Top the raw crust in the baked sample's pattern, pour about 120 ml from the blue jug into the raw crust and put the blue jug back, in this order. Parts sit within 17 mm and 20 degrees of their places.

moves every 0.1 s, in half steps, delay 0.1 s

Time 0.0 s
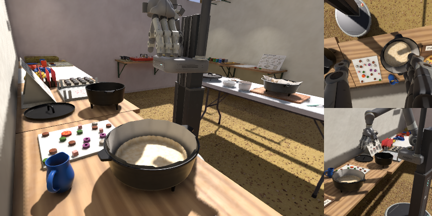C521 R498509434500600500538500407152t500408676i530590678m500590678r470590678e502410528

hold
B500500502
B500500506
B500500513
B500500520
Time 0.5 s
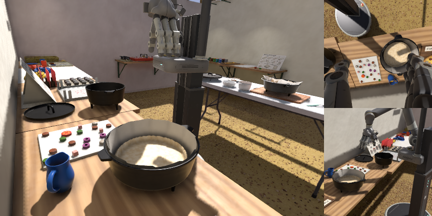C521 R501509434500600500539500408152t500408676i530590678m500590678r470590678e503410528

B500500527
B500500533
R503500501 B500500538
B500500544
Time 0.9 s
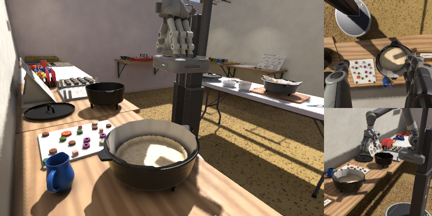C521 R511509432500600500547500411152t500408676i530590678m500590678r470590678e505410526

B500500549
B500500555
B500500559
B500500564
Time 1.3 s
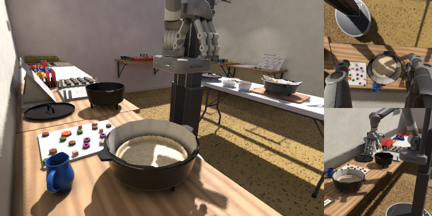C521 R533509430500600500560500420152t500408676i530590678m500590678r470590678e512410522

B500500567
B500500571
R502500499 B500500575
B500500578
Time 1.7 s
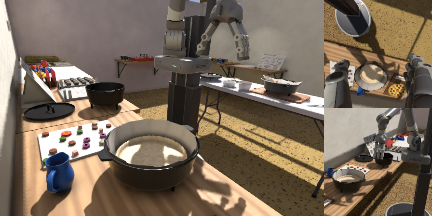C521 R562509433500600500575500434152t500408676i530590678m500590678r470590678e521410519

R501500502 B500500579
B500500581
B500500583
B500500583
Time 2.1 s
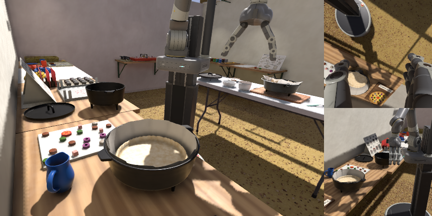C521 R594509444500600500589500455152t500408676i530590678m500590678r470590678e533410517

B500500584
B500500583
B500500583
B500500582
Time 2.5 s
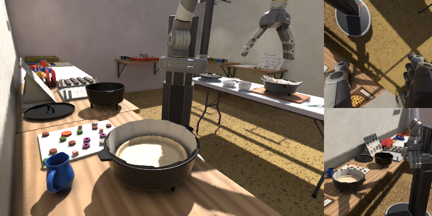C521 R623509464500600500598500479152t500408676i530590678m500590678r470590678e545410519

B500500580
B500500577
B500500574
B500500572
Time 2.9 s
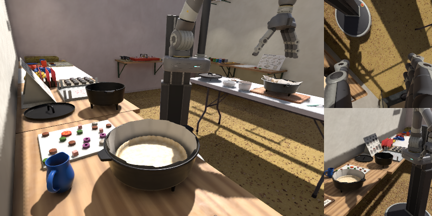C521 R645509489500600500600500503152t500408676i530590678m500590678r470590678e557410523

B500500568
B500500563
B500500559
B500500554
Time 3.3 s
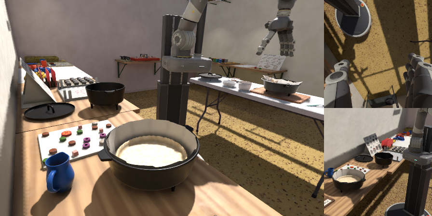C521 R658509513500600500597500524152t500408676i530590678m500590678r470590678e565410529

R499498498 B500500549
B500500543
B500500538
B500500532
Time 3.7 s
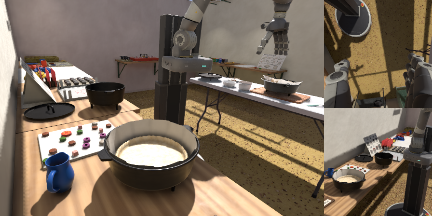C521 R665509532500600500593500537152t500408676i530590678m500590678r470590678e570410535

B500500526
R499500498 B500500519
B500500513
R498500497 B500500506
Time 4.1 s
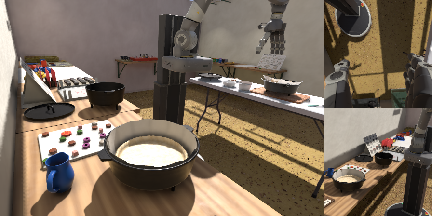C521 R667509541500600500590500544152t500408676i530590678m500590678r470590678e573410538

R499500498 B503500498
B510500487
B519500474
R501502493 B528499461
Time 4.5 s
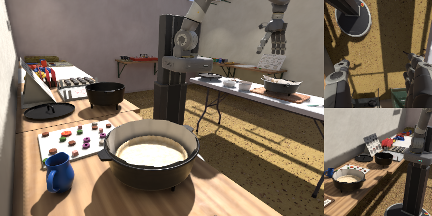C521 R668509534500600499591500541152t500408676i530590678m500590678r470590678e574410533

B536498450
R499500494 B543498441
B549497435
B553497429
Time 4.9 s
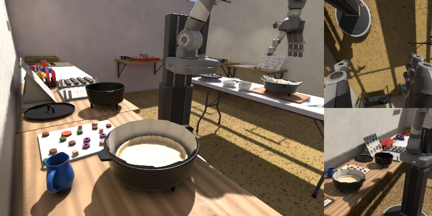C521 R667509499500600500596500528152t500408676i530590678m500590678r470590678e574409517

B555496427
B555496426
B554496428
R498498501 B552497432
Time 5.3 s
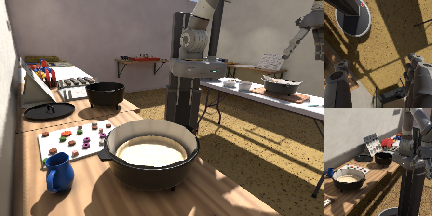C521 R655509441500600500600500502152t500408676i530590678m500590678r470590678e568410479

B547497438
B541497445
B533498456
R501498506 B525499468
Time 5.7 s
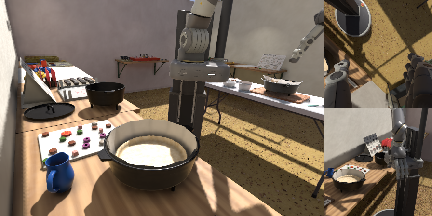C521 R638509404500600501599500485152t500408676i530590678m500590678r470590678e560410456

B516499479
B507499490
R502500503 B501499492
B500499482
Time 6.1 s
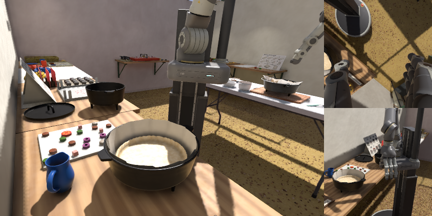C521 R634509397500600500598500481152t500408676i530590678m500590678r470590678e557410452

B500499468
R494500494 B500499456
B500499446
B500499437
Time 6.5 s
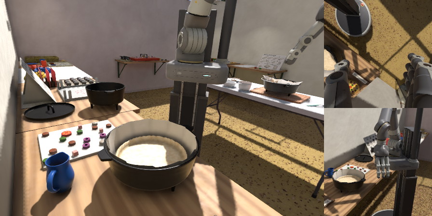C521 R620509386500600500595500469152t500408676i530590678m500590678r470590678e551410450

R497500499 B500499431
B500499427
B499499427
B499499427
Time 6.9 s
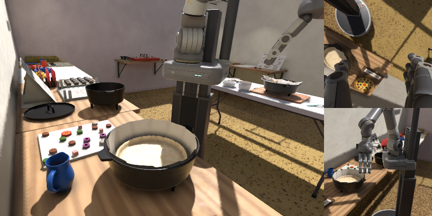C521 R597509373500600500587500451152t500408676i530590678m500590678r470590678e543410449

B500499430
B500499436
B499499445
B499499454
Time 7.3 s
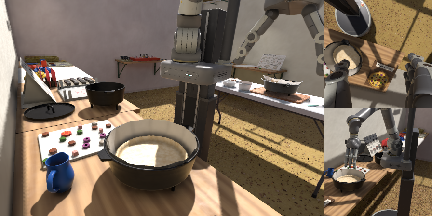C521 R570509364500600500575500434152t500408676i530590678m500590678r470590678e532410450

R504498503 B499499465
B500499479
R503500501 B500499492
hold
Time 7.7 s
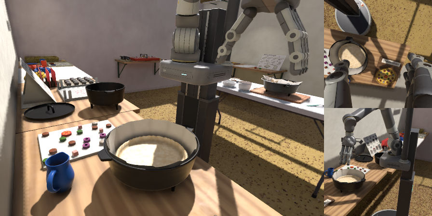C521 R558509363500600500569500427152t500408676i530590678m500590678r470590678e527410452

R503500501
hold
hold
B500500500
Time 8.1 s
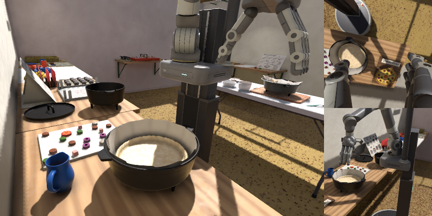C521 R559509363500600500569500428152t500408676i530590678m500590678r470590678e527410452

Ri500506497r500506497
Ri500517492r500517492
Ri500522488r500522488
Ri500522487r500522487
Ri500518488r500518488
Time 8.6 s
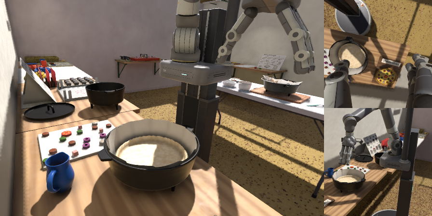C521 R559509363500600500569500428152t500408676i530604672m500590678r470604672e527410452

Ri500514489r500514489
hold
hold
R481502511500504500500t500504500m500496500
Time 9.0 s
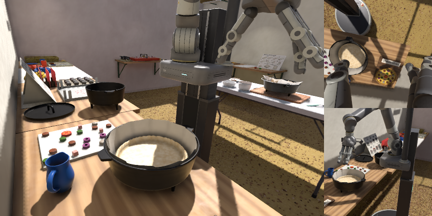C521 R559509363500600500569500428152t500407676i530622660m500590678r470622660e527410452

R459506521500508500500t500512500m500488500
R436508529500510500500
R422510537500512500500t500510499m500490499
R409512542500516500500t500508499m500490499
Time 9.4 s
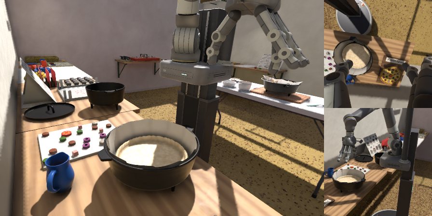C521 R546511369500600500563500423135t500419676i530622660m500578678r470622660e526407459

R402512546500518500500t500507500m500489500
R400514547500516500500t500507500m500488500
R402514546500516500500t500507500m500487500
R402514546500518500500t500507500m500488500
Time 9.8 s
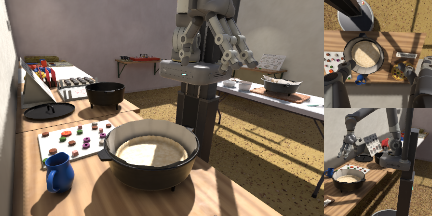C521 R527514378501600499554499416116t500426676i530622660m500565678r470622660e526405467

R400514547501518502500t500508500m500488500
R400514547501518502500t500508499m500488500
R401514548501518502500t500509500m500488500
R400514547500516500500t500509500m500488500
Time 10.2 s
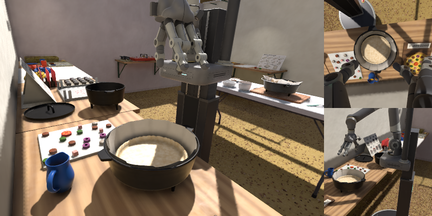C521 R502517389500600499541499409090t500436676i530622660m500549678r470622660e526403475

R402514546500516500500t500510500m500488500
R402514546501518502500t500510500m500488500
R402514546501518502500t500510500m500488500
R402514546501518502500t500510500m500488500
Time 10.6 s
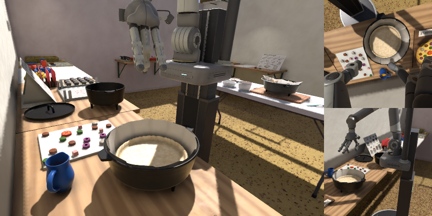C521 R483520398501600499530499405069t500445676i530622660m500537678r470622660e524404475

R400514547501518502500t500512500m500495500
R400514547501516502500t500512500m500495500
R400514547500516500500t500512500m500497500
R402514546500518500500t500512500
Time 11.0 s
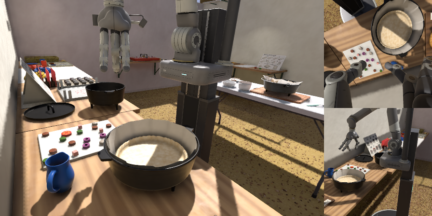C521 R458524409501600499516499401045t500459676i530622660m500528678r470622660e516405473

R400518547501518502500t500513500
R402522546499516503500t500503499i500503498m500494499r500502498
R405530544499516503500t500510497i500499500m500482494r500499500
R410542544501518502500t500502499i500503497m500498499r500503497
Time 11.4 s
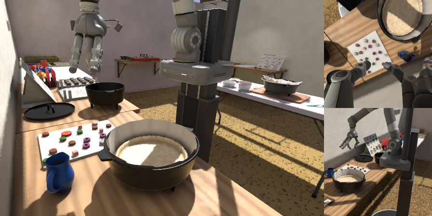C521 R436529420501600499502499400029t500468675i530622659m500521677r470620661e504408470

R416556538501518502500t500510498i500498502m500492497r500502498
R427570534498518501500t500501501i500503498m500511503r500505496
R440582529498516501500r500505496
R459586521499516503500m500509503
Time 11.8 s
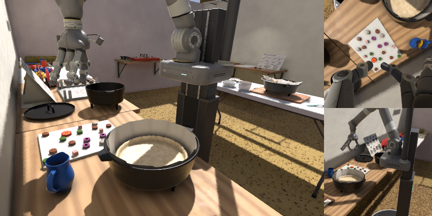C521 R421541427501600498490499400023t500474675i530624658m500520676r470620661e493413466

R475582509499514503500r500504496
R490566503499510503500r500502498
R497550502499508503500
R500530500
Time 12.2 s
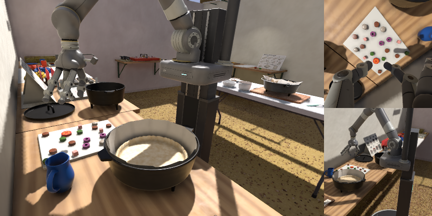C521 R416558429500600498481498402030t500472675i530624658m500526678r470624657e482420462

R502514499
hold
R500500500500500500500
hold
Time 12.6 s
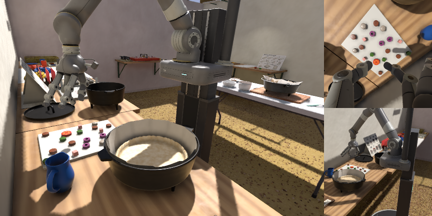C521 R416561429500600498480498402030t500472675i530624658m500526678r470624657e480422460

hold
R497514506500502500500m500499500
R491532517t500503499i500499500m500494498r500499501
R486550524500502500500t500501500i500501499m500498500r500500499
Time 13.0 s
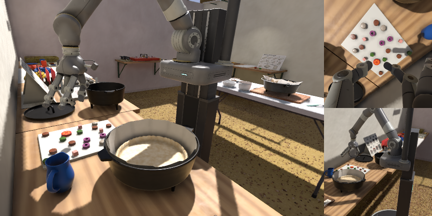C521 R416563430500600498479498402030t500472675i530624658m500526678r470624657e479423460

R483560528500504500500t500503499i500500499m500494498r500498501
R485572527500504500500t500499501i500503497m500501501r500501499
R486578524500504500500t500500501i500504496m500502501
R492576518500504500500t500499501i500503497m500503501
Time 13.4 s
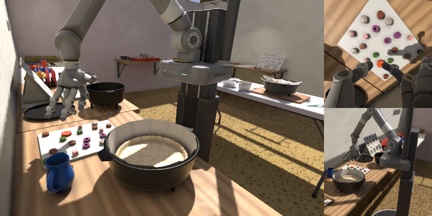C521 R412580436500600499476499403026t500473676i530620661m500523678r470625657e468432459

R495568512499504503500
R497554506499504503500
R499538503i500503497
R500522500i500503497
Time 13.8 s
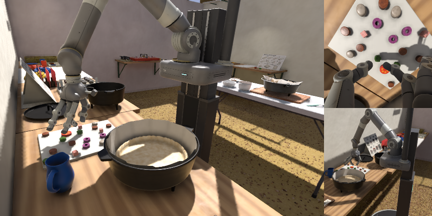C521 R411591438500600499473499404028t500473676i530619662m500524678r470625657e462439458

R500510500i500506495
Ri500507494
R500500500
hold
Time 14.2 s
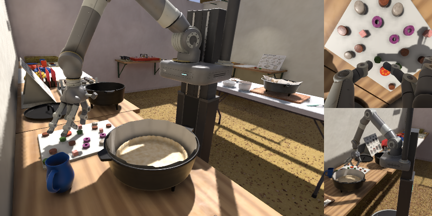C521 R411593438500600498473498404028t500473676i530624658m500524678r470625657e460441458

hold
R502526499
R502548499
R500544500
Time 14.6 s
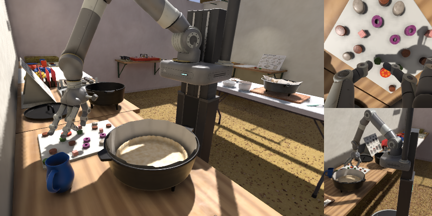C521 R411597438500600498473498404028t500473676i530625657m500524678r470625657e459442457

R497522499
R500508500
hold
hold
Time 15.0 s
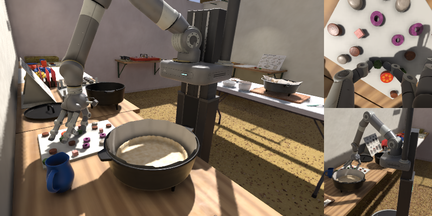C521 R411601438500600499473499404027t500474676i530625657m500524678r470625657e457446456

Rt500505500m500495500
hold
Rm500495500
Rt500505500m500495500
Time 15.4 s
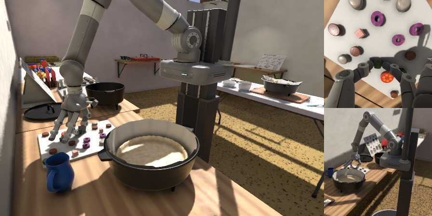C521 R411601438500600499473499404021t500476676i530625657m500521678r470625657e457446456

Rt500501499i500499501m500498499r500498502
Ri500498502r500496504
Rt500501499i500497503r500495505
R500500500m500498499
R500494500i500498502r500499501
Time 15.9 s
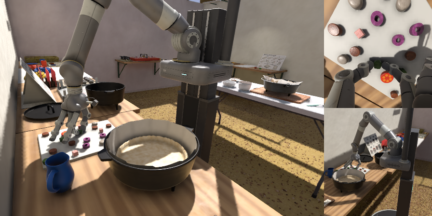C521 R411601438500600499473499404021t500476675i530622659m500520678r470621661e457446456

R500484500
R507464496i500499501
R516446491
R536440482r500499500
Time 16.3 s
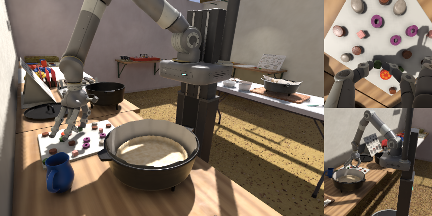C521 R412594437499600498473498404021t500476675i530621661m500520678r470621660e461441457

R561442470
R581448461
R588454457r500498502
R588458457
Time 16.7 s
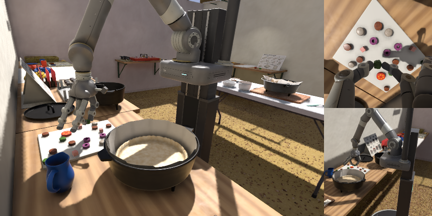C521 R426584431499600498473498404021t500476675i530621661m500520678r470620661e470431455

R587460458
R588462457499502498500
R587466456
R589468455r500501499
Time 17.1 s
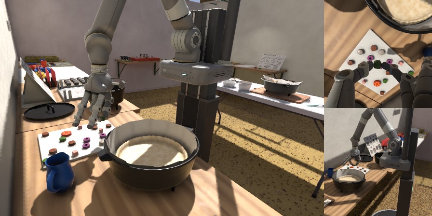C521 R445575421499600498472497404021t500476675i530621661m500520678r470618663e486422452

R592472455
R594478454
R594484454r500499500
R594488454
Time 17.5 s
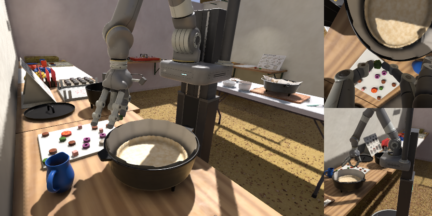C521 R466569411499600498472497404021t500476675i530621661m500520678r470618662e500416450

R595494453
R595498453e553496480
R595502453
R590506456
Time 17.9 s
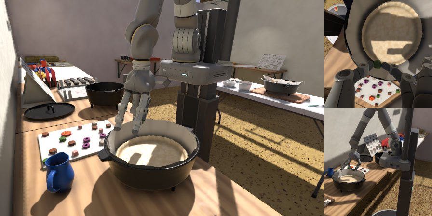C521 R487568401499600498472498404021t500476675i530621661m500520678r470617663e512414447

R581512461
R567516467
R548516475497500499500
R531512485
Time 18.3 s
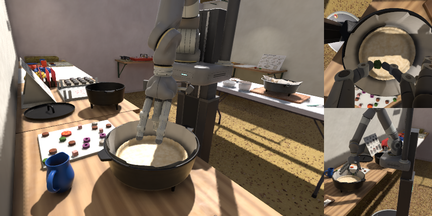C521 R504571393499600498472498404021t500476675i530621661m500520678r470617663e520415441

R515508494
R505504497
hold
hold
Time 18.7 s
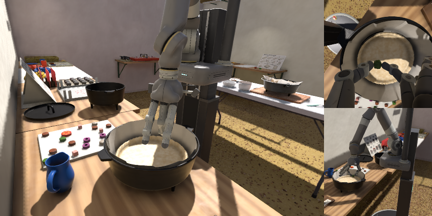C521 R507573392499600497472497404021t500476675i530621661m500520678r470617663e522417439

hold
R500528500
R499558498
R499570498
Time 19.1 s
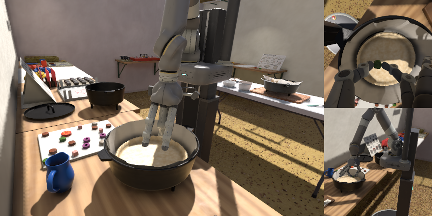C521 R507577392499600497472497404021t500476675i530621661m500520678r470617663e521418437

R500566500
R501554502
R500540500
R500526500
